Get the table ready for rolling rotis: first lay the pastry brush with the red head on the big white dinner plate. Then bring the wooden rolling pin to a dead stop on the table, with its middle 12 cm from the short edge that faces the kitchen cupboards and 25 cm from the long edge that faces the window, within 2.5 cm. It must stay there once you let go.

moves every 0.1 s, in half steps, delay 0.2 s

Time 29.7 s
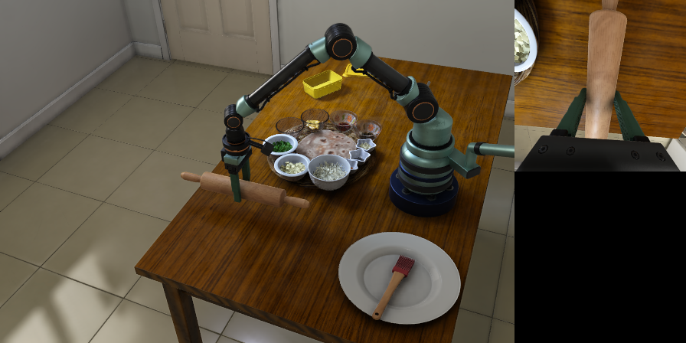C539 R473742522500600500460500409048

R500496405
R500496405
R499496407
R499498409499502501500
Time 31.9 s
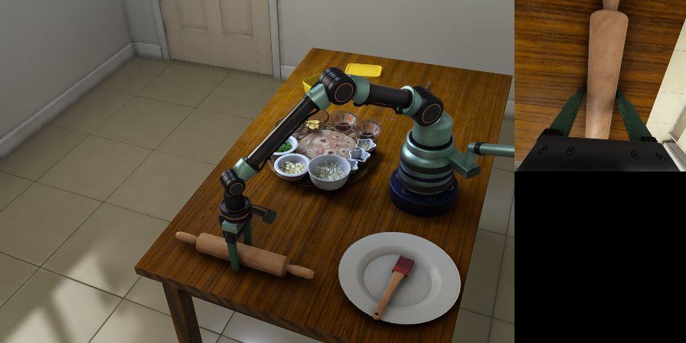C539 R473755478500600500458500409061

R500452500500500500506
R499430499
R500422500
R500424500
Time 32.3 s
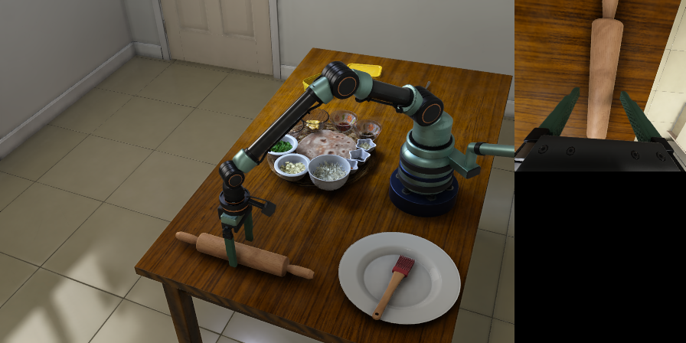C539 R473747478500600500458500409078

R500438500
R500456500
R500476500
R500492500
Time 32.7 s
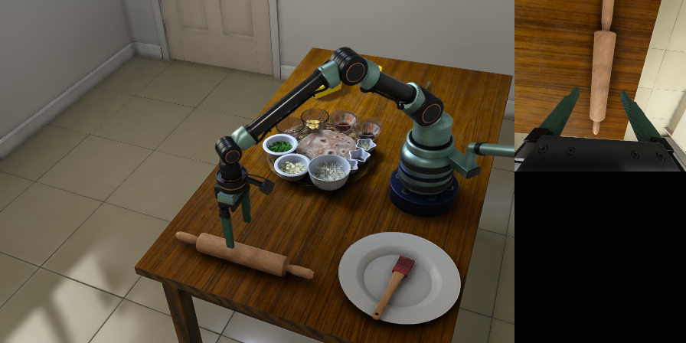C539 R472732478500600500458500409078

hold
hold
hold
hold
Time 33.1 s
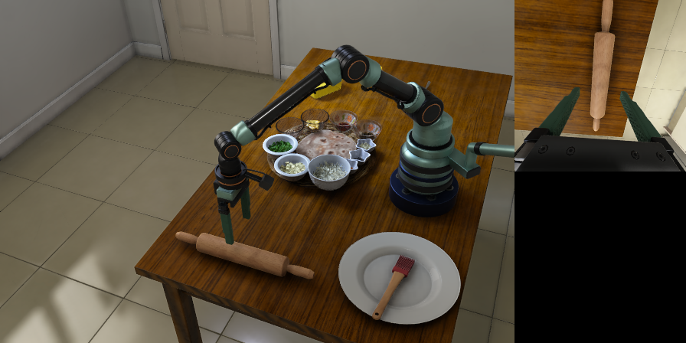C539 R472730478500600500458500409078

hold
hold
hold
hold
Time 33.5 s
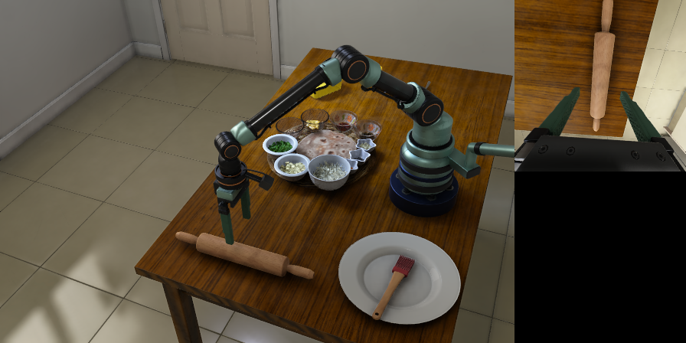C539 R472730478500600500458500409078

hold
hold
hold
hold
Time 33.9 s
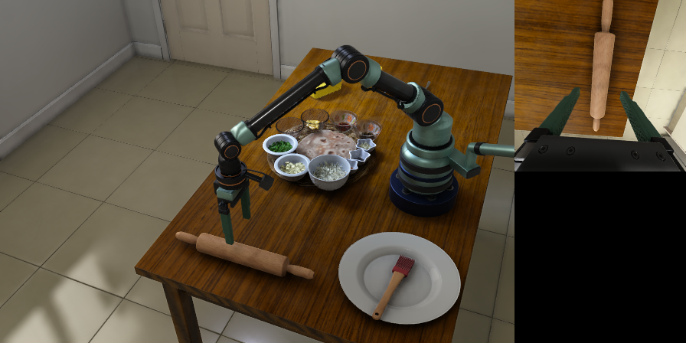C539 R472730478500600500458500409078

done
